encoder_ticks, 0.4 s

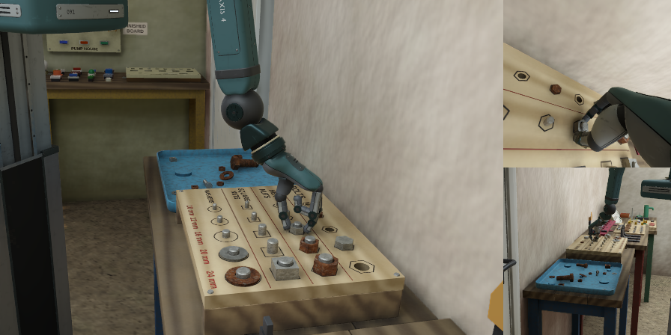R joints 1 75 95 -28 -7, 611 6 90, 2 -7 -100, 100 9 1, 12, tips 16 27 124, 15 64 126, 7 44 68. Torso joints 906. Base. Camera 817 -826 486, -32 89 -32, 93 36 5
2054,2903,3130,1728,1969,12,16,27,124,15,64,126,7,44,68,906,0,0,2048

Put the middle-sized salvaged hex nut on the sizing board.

2054,2904,3128,1727,1969,25,15,18,124,15,74,126,7,44,70,906,0,0,2048
